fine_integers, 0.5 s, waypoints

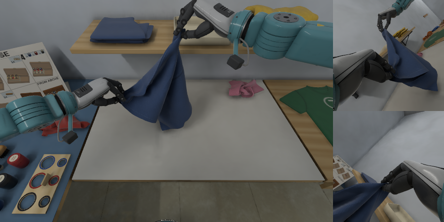R 560 -36 431, 48 62 -62, 38 48 79, 0, tips 14 37 125, 26 47 125, 3 50 126. L 483 148 253, 46 -45 -77, -54 54 -64, 0, tips 11 -42 123, 24 -48 125, 4 -54 125. Base. Head 0 50. Camera 130 0 605, 65 0 -76, 0 -100 0
56003,-3609,43130,8477,24575,11996,0,1368,3675,12497,2608,4675,12458,322,4987,12577,48310,14795,25335,-10476,25194,-9103,0,1124,-4232,12337,2377,-4792,12492,431,-5352,12481,0,0,0,-5,8669

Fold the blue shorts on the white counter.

55993,-3623,43161,8495,24574,12007,0,1699,5945,11636,1904,3495,11877,470,4282,12229,48284,14813,25359,-10475,25195,-9101,56,1721,-5917,11579,1979,-3643,12006,437,-4820,12189,14,-2,0,-12,8644
